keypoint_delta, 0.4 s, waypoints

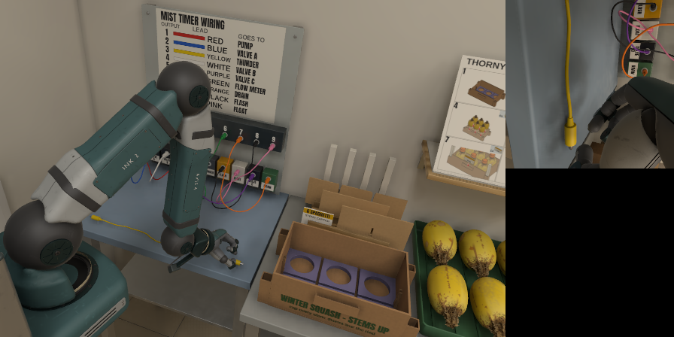R 22 752 747, 72 70 -4, 6 0 100, 9, tips 18 30 106, 18 64 108, 6 44 75. Camera 779, 4 52 85, 100 -9 0

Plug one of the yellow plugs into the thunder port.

R503525508501501496501501505t501499500i500500500m500500500
